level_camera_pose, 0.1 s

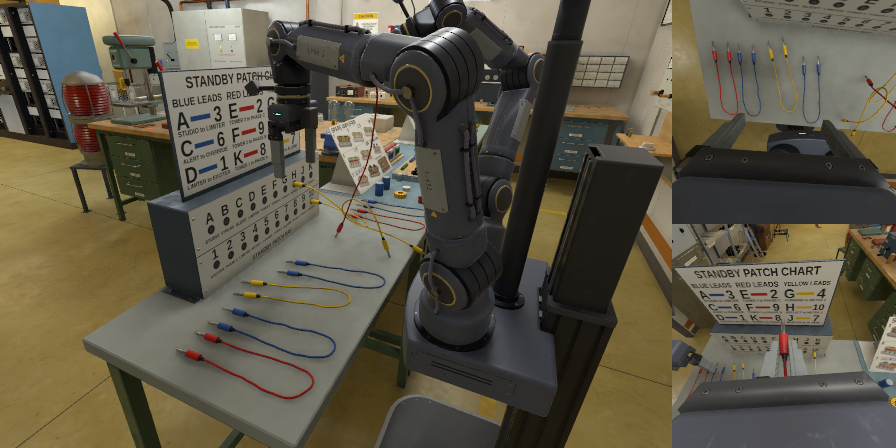R 64 38 983, -80 53 27, 32 0 95, 13. L -80 211 733, 0 100 0, 44 0 90, 110. Base. Camera 544, 0 43 90, 100 -1 0
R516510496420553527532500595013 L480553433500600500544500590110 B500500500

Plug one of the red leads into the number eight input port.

R516496496418551527532500595000
